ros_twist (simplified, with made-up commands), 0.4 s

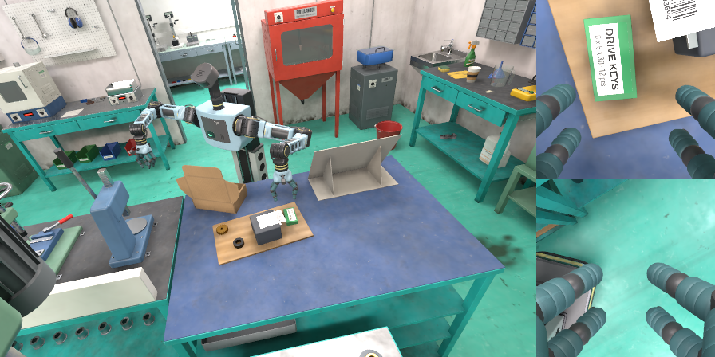R 421 -321 121, 17 4 -98, 26 -97 0, 30, tips 18 -23 131, 19 22 131, -19 23 131, -19 -23 131. L 294 568 119, 14 9 -99, 59 -81 1, 68, tips 18 42 131, 19 -42 131, -19 -42 132, -19 42 132. Base. Camera 1082 1155 936, -62 -52 -58, -57 81 -13

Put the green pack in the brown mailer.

right_twist: {linear: {x: 0.001, y: 0.001, z: 0.000}, angular: {x: 0.00, y: 0.00, z: 0.00}}
right_gripper: {position: 0.029}
right_thumb: {thumb_x: 0.000, thumb_y: 0.000, thumb_z: 0.000}
right_index: {index_x: 0.000, index_y: 0.000, index_z: 0.000}
right_middle: {middle_x: 0.000, middle_y: 0.000, middle_z: 0.000}
right_ring: {ring_x: 0.000, ring_y: 0.000, ring_z: 0.000}
left_twist: {linear: {x: -0.005, y: 0.016, z: -0.005}, angular: {x: 0.00, y: -0.01, z: 0.09}}
left_gripper: {position: 0.068}
left_thumb: {thumb_x: 0.000, thumb_y: 0.000, thumb_z: 0.000}
left_index: {index_x: 0.000, index_y: 0.000, index_z: 0.000}
left_middle: {middle_x: 0.000, middle_y: 0.000, middle_z: 0.000}
left_ring: {ring_x: 0.000, ring_y: 0.000, ring_z: 0.000}
cmd_vel: {linear: {x: 0.000, y: 0.000}, angular: {z: 0.000}}
